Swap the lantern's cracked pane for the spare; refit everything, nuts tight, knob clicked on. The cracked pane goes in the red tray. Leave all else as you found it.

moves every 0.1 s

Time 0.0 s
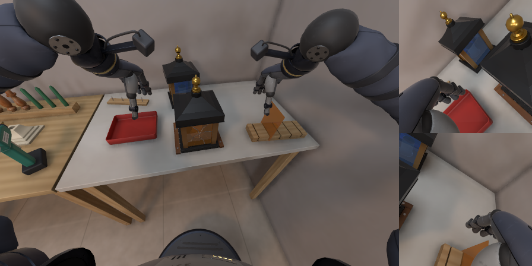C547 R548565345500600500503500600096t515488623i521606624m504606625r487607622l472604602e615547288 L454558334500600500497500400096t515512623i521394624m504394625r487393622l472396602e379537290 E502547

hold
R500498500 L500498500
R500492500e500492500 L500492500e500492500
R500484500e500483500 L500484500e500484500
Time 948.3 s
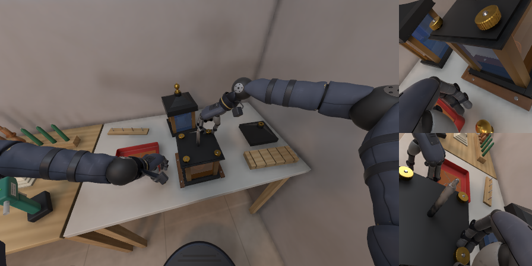C545 R507604357500600500402500520019t514529624i523563625m506564625r490542556l478542551e591539307 L456629320500600500474500403040t515481624i524426625m506426625r490460566l479461560e375551285 E500545

R499499500500537500500r500500501l501500501e495455489
R499499500501531500500t502511497i499495499m500495498
R499499500500527500500t503517495i499493498m500492497e471449491
R499499500500525500500t504521493i498491497m500490496
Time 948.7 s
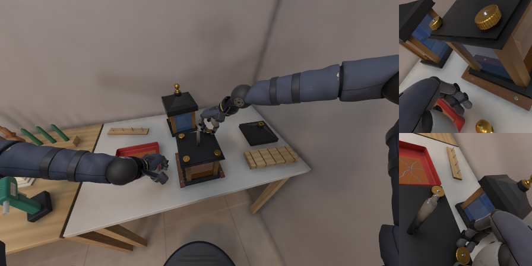C545 R507604357500600500422500563019t514530624i524563625m506564625r490542557l479542552e585520302 L456629320500600500474500403040t515481624i524426625m506426625r490460566l479461560e375551285 E500545

R500499500500525500500r500501499l500500499
R500499500500524500500t503519494e454461489
R500499500499523499500i499492498e472481495
R500499500500523500500i499491498e493499501
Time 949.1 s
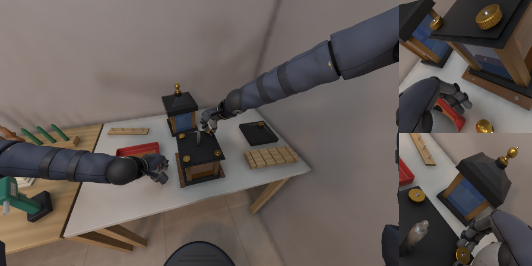C545 R507604357500600500448500585018t515530624i523563625m507564625r490543556l478542551e569504299 L457629320500600500474500403040t515481624i524426625m506426625r490460566l479461560e376551285 E500545

R500499500500523500500e503508505
R500499500500525500500t503517495i499492498m499491497e505512508
R500500500500535500500t502515496i498493498m499493498e502520514
R499500500500547500500t502513496i499494498m499494498e496530520
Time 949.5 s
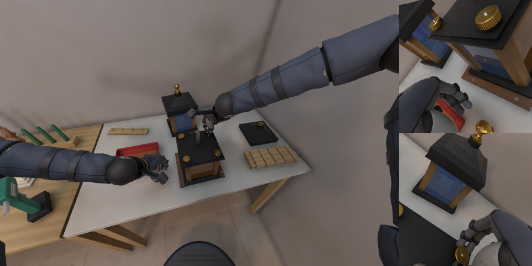C545 R507604357500600500477500597018t516530624i524563625m506563625r490543556l478542551e570510302 L456629320500600500474500403040t515481624i524426625m506426625r490460566l479461560e375551285 E500545

R500499501500554500500t501511497i499495498m500495498e488538524
R500499501500555500500t501509498i499496499m500496499e481543525
R500500500499556500500t501508498i499497499
R500500500499556500500
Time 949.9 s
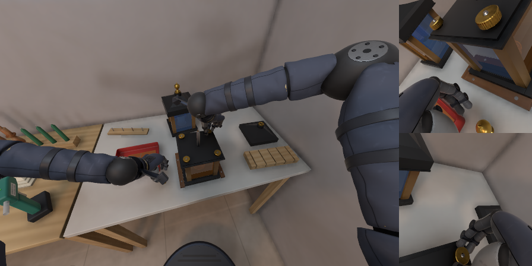C545 R507604357499600500561500580019t515529625i524563625m506563625r490543556l478542551e562525311 L456629320500600500474500403040t515481624i524426625m506426625r490460566l479461560e375551285 E500545

R500500500499555499500m500498499
R500500500499555499500t501508498i500498500
R500499500499555500500r500499501l500500501
R500499500500555500500t501508498i499497499m500496498e477537506
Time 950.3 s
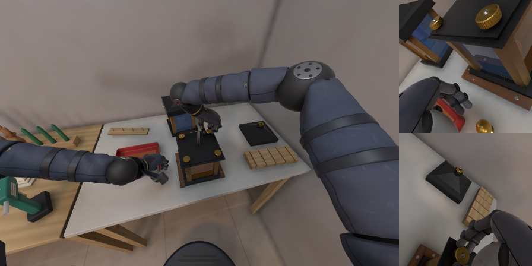C545 R507604357499600500599501510020t515529625i524563625m506564625r490543556l478542551e547534314 L457629320500600500474500403040t515481624i524426625m506426625r490460566l479461560e375552285 E500545

R501500499500555500500e478531504
R501501499499552500500t501506499e473513499
R500499500500534500500t501510498i499496499
R500498499501513500500t502515496i499494499m500494498
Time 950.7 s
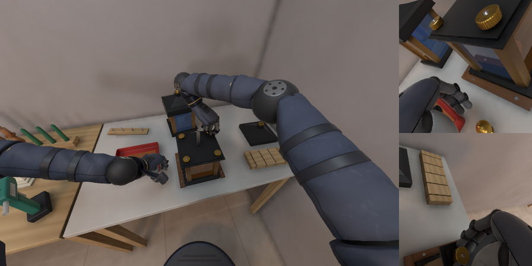C545 R507604357500600500583500444019t515529625i523563625m506564625r490542557l478542552e538542315 L457629320500600500474500403040t515481624i524426625m506426625r490460566l479461560e375551285 E500545

R500499499500502500500t502513496r499501499
Rt502510497i499495498m500495498l500500499
Rt502509498i499496499m500496499
Rt502507498i500497499m500497499
Rt500503500i500499500m500499500
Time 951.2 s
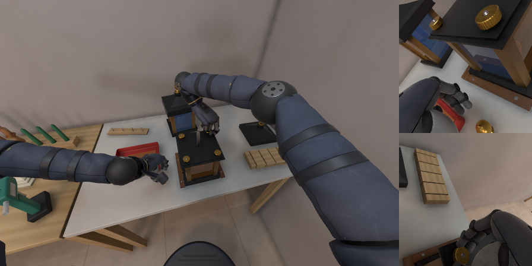C545 R507604357500600500582500443020t515528625i524564625m506564625r489543556l478542551e537542315 L457629320500600500474500403040t515481624i524426625m506426625r490460566l479461560e375551285 E500545

Rt499500500i500501500m500501500l500500501
Rt500498500i499502500m500502500
Rt500497500i499503500m500503500
Rt500496500i500504500m500504500
Rm500503500
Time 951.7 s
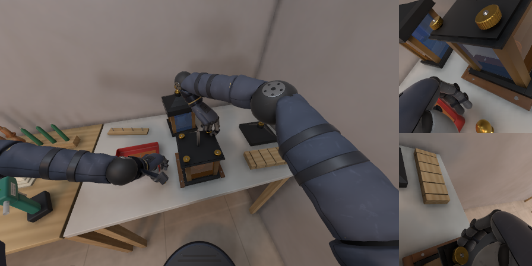C545 R507603357500600500582500443028t515525625i523568625m506568625r489543556l477542552e538542315 L457629320500600500474500403040t515481624i524426625m506426625r490460566l479461560e375551285 E500545

Ri500503500r501498503l501498502
Ri500501500m500501500r500499503l501499503
Rr500498506l501498505
R501500500500498500500r500499505
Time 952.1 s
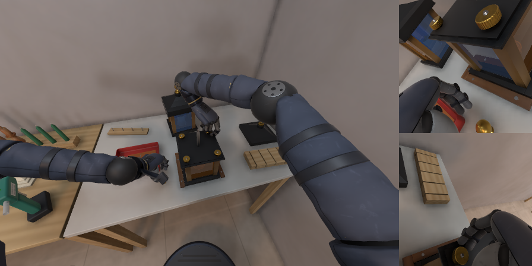C545 R507603357500600500582500443030t515524625i523569626m506569625r490541561l478540556e538542315 L457629320500600500474500403040t515481624i524426625m506426625r490460566l479461560e375551285 E500545

R501501500500480500500r500500504l500500503e511498501
R501501499500459500500r500500502l501500502e523500504
R500500500501447500500r500500502
R500499500501445500500t500501500e529481499
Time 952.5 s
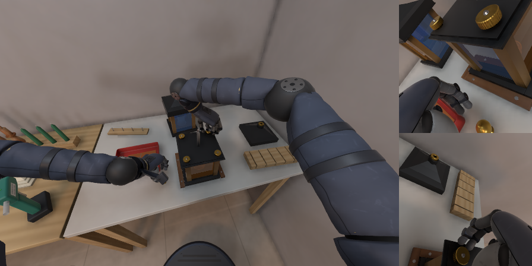C545 R507604358500600500600500500031t515524625i523569626m506569625r490541565l479539558e546541316 L456629320500600500474500403040t515481624i524426625m506426625r490460566l479461560e375551285 E500545

R500499500500445500500l500500501
R500499499500448500500r500499501e533479495
R500500499500465500500
hold
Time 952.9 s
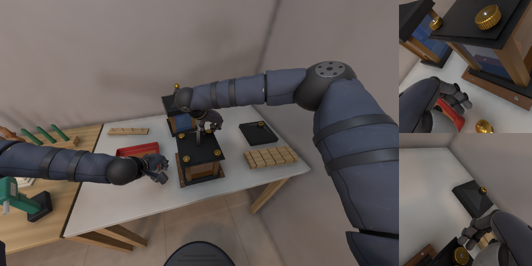C545 R507604357500600500582500558030t515525625i523569626m506569625r490540566l478539559e557533314 L456629320500600500474500403040t515481624i524426625m506426625r490460566l479461560e375551286 E500545

hold
Rt500505500i500496500m500497500
R500500499500500500500t500506500i500495500m500495500
Ri500494500m500495500
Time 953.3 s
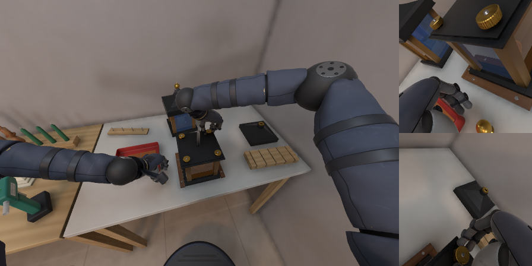C545 R507604357500600500582500558023t515528625i523566626m506567625r490540566l478539559e558533314 L457629320500600500474500403040t515481624i524426625m506426625r490460566l479461560e375551285 E500545

Rt500505498i500497499m500498499
Rt502518494i499492497m500493497r500501498l500500499
Rt503529489i498487496m499489495r500500497l501500497
R500499500500503500500t503531487i498485495m499487494r500500497
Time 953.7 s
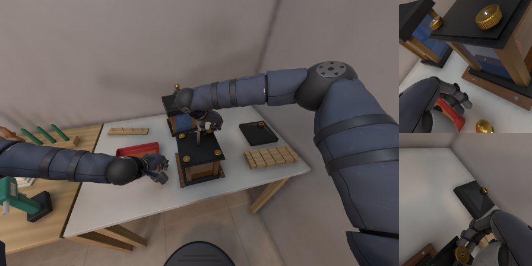C545 R507604357500600500582500558018t515531624i524564625m506563624r490540564l478539558e558533314 L457629320500600500474500403040t515481624i524426625m506426625r490460566l479461560e375551285 E500545

R501499501500521500500t504532486i498484495m499486494r500500497
R501499501500542500500i497483494r500500497l501500498
R501499501500553500500t504528489i497486495m500488495l500500498e466515503
R501499500500555500500t505526490i498488496m500489496r500500497l500500498e470522503
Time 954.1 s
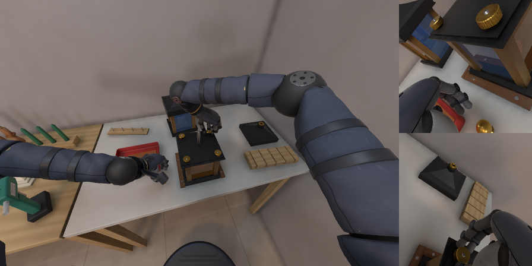C545 R507604357499600501600501501017t511532624i524562625m506564625r490540561l479539555e549537315 L457629320500600500474500403040t515481624i524426625m506426625r490460566l479461560e375551285 E500545

R501499499499556500500t507519493i499492497m501492497l500500498e471518500
R502500498499553500500t507511497i499496499m500495498e471506497
R501499499500535500500t504504499i498498499m500499499r500500501l501500500
R501498501501514500500t502499500i499500500m499502500l500500501
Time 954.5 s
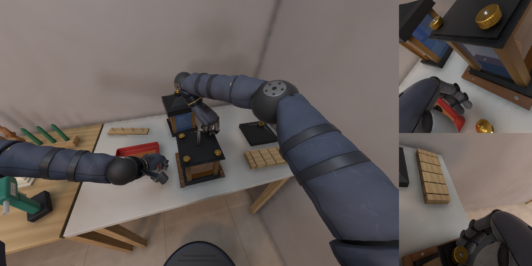C545 R507604357500600500582500443017t508531623i524564625m506562624r490540560l479540554e538542315 L457629320500600500474500403040t515481624i524426625m506426625r490460566l479461560e376551286 E500545

Rt502498501i499501500m500504501
Rt502497500i500502500m500505501l500500501
Rt502497500i500504500m500505501
Rt504493500i500505500m500505500r500500502l500500502
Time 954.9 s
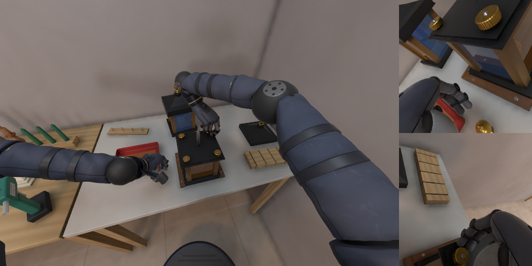C545 R507603357500600500582500443026t510527624i524567625m506568625r490540560l479540555e538542315 L457629320500600500474500403040t515481624i524426625m506426625r490460566l479461560e375551285 E500545

Rt505494500m500502500l500500503
Rt504497500r500500502
Rm501500500r500500502
Rr500500502l500500502
Rr500500502
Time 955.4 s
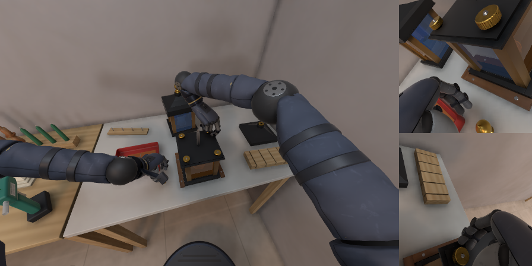C545 R507603357500600500582501443032t514523624i524570625m507570625r490540564l478539559e538542315 L457629320500600500474500403040t515481624i524426625m506426625r490460566l479461560e375551285 E500545

Rr500500502
Rl501500501
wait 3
R500501500
hold
R500501500
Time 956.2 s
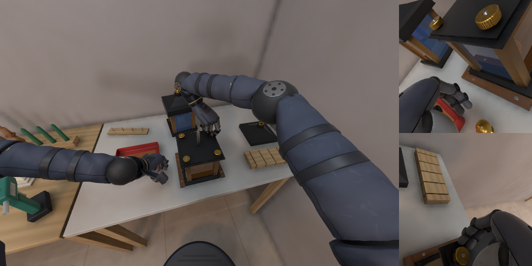C545 R507604357500600500582501443032t514523624i524570625m507570625r490540566l479539560e538542315 L457629320500600500474500403040t515481624i524426625m506426625r490460566l479461560e375551285 E500545

hold
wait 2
R500485499e496485498
R502473500500499500500t501495500i500506500m500506500e496473494
R510475504500494500500t501492500i500509500m500509500e503478497
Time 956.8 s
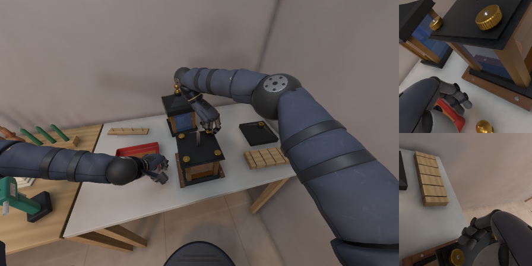C545 R507598357500600501582501443034t515522624i524571625m507571625r490540566l479539560e537537314 L457629320500600500474500403040t515481624i524426625m506426625r490460566l479461560e375551285 E500545

R519487508499486500500i500508500e516490500
R532500516499477500500e530498504
R542511521500470500500e540498504
R546516522500467500500
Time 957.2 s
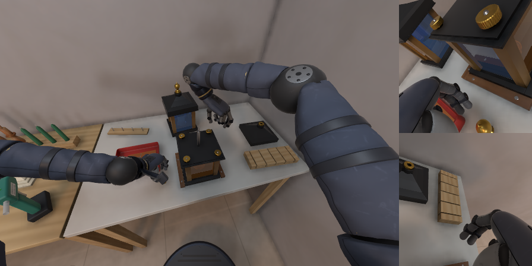C545 R519597363500600499596500471049t515515624i524579625m507579625r490540566l479539560e548534315 L457629320500600500474500403040t515481624i524426625m506426625r490460566l479461560e375551285 E500545

R546515522501467500500t500499501
R544515521501467500500
R544515522500467500500
R545515522500467500500e544496490
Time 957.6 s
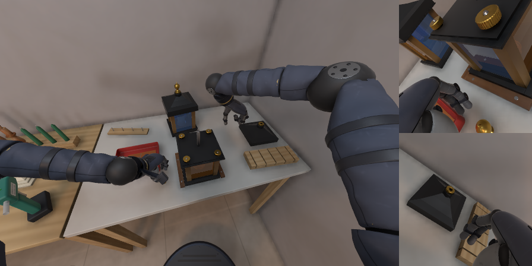C545 R538604373500600499598501520050t515514625i524579625m507579625r490540566l479539560e568533313 L457629320500600500474500403040t515481624i524426625m506426625r490460566l479461560e375551285 E500545

R546515522501466500500e545498488
R546515522501466500500
R545516522500467500500e549514483
R546516522500467500500e546519483
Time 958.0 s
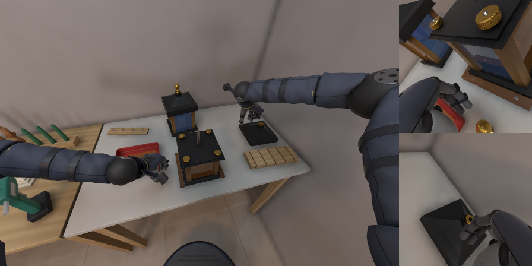C545 R558610383500600499576501564050t515514625i524579625m507579625r490540566l479539560e587535308 L457629320500600500474500403040t515481624i524426625m506426625r490460566l479461560e375551285 E500545

R546516522501467500500e542518481
R545515522501467501500e535517482
R544515522501468501500e527518485
R538513519501472501500e519517489
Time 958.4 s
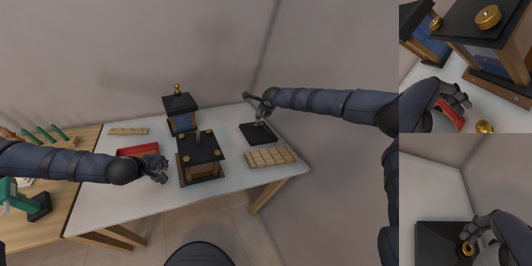C545 R576617392500600498537501593050t515514625i524579625m507579625r490540566l479539560e601542301 L456629320500600500474500403040t515481624i524426625m506426625r490460566l479461560e375551285 E500545

R530510515501479501500
R517505509501488500500
R506501503501496500500
hold
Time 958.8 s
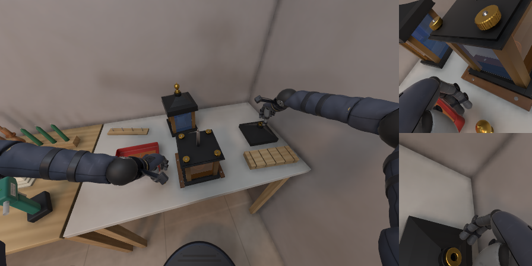C545 R585620396501600499517501598050t515514625i524579625m507579625r490540566l479539560e604547299 L456629320500600500474500403040t515481624i524426625m506426625r490460566l479461560e375551285 E500545

hold
R500500500
hold
R500506501
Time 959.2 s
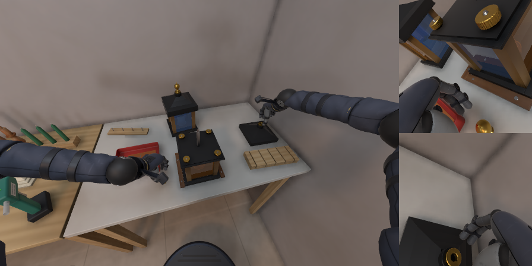C545 R585620396500600499518500598050t515514625i524579625m507579625r490540566l479539560e605547299 L456629320500600500474500403040t515481624i524426625m506426625r490460566l479461560e375551285 E500545

R500516502501500500500
R500523502
R500523501
R500517500
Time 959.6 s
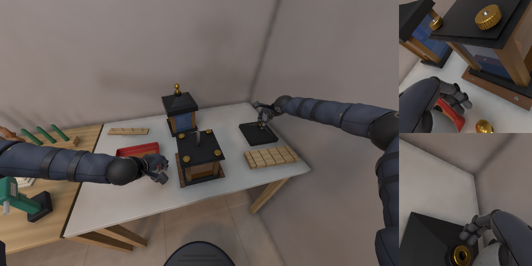C545 R585628396500600500518500598050t515514625i524579625m507579625r490540566l479539560e603551300 L456629320500600500474500403040t515481624i524426625m506426625r490460566l479461560e375551285 E500545

R500508500
hold
hold
Rt500509500i500492500m500492500
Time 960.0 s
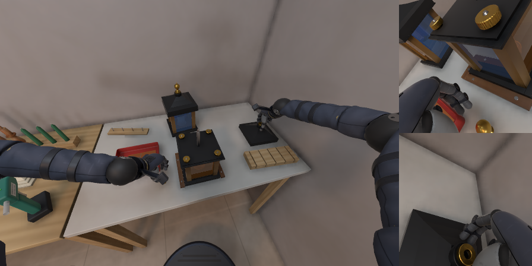C545 R585630396500600500518500598050t515514625i524579625m507579625r490540566l479539560e603552301 L457629320500600500474500403040t515481624i524426625m506426625r490460566l479461560e375551285 E500545

Rt500506499i500498500m500498500
Rt501523495i499489498m499490497r500501498l500500498
Rt500504500i500495500m499500500r500500501l500499500
Rt500497501m500501501
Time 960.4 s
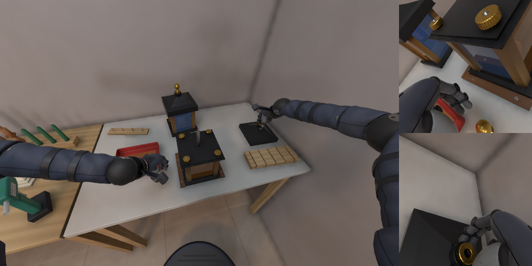C545 R585630397500600501518499598036t515522625i524571625m506575625r490540566l479539559e603552301 L457629320500600500474500403040t515481624i524426625m506426625r490460566l479461560e375552286 E500545

Rt500509499i500497500m500496500r500500501
Rt503531489i498486496m500485495r500500498l500501498
Rt504538485i498483495m499482494r500500497l501500497
Rt504539483i498482494m499482493r500500497l501501497
Rt505542480i498479493m499482494r500500497l501501497
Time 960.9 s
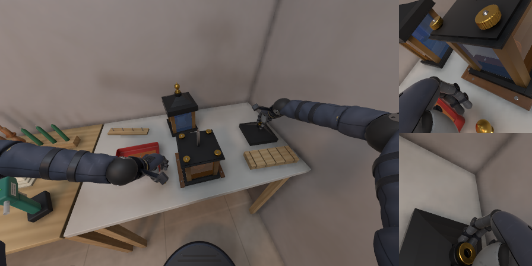C545 R585630397501600501517499598030t515526624i524570625m506571623r491540563l479539557e603552301 L457629320500600500474500403040t515481624i524426625m506426625r490460566l479461560e375552286 E500545

Rt506545477i497477491m500480493r500500497
R501501500t506543478m500483494r500500497l500500498
Rt505540481i497478493m500484496r500500497l500500498
R500495500t504533486i498482495m500488497l500500498
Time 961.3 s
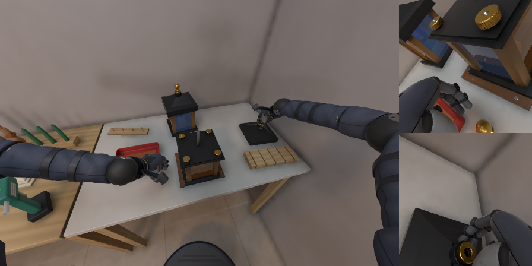C545 R585630397501600501518499598029t515527624i524570625m505570623r491540560l479540554e603552301 L457629320500600500474500403040t515481624i524426625m506426625r490460566l479461560e375552286 E500545

R500483499t504528489i498486496m500490498r499501497l500501498
R498471499t503523492i498488497m500492499l500501498e504483495
R495465497t502519494i498490497m500494498e504480495
R490462494t502516495i498488497m501494499r500501499l500501499e505481493
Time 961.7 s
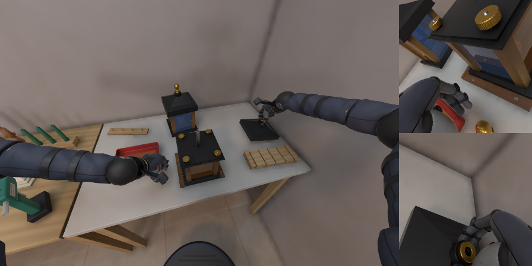C545 R584621396500600501518499598030t516527623i524572625m505571624r490541557l479541552e604547299 L456629320500600500474500403040t515481624i524426625m506426625r490460566l479461560e375551285 E500545

R486460491t501517495i498487497e505479492
R484458490500499500500t502525491i497483495m500489497r500502499e505478491
R483458489t504535485i497478493m499484494e504478491
R482458488t504538483i497477493m499483494e502480493
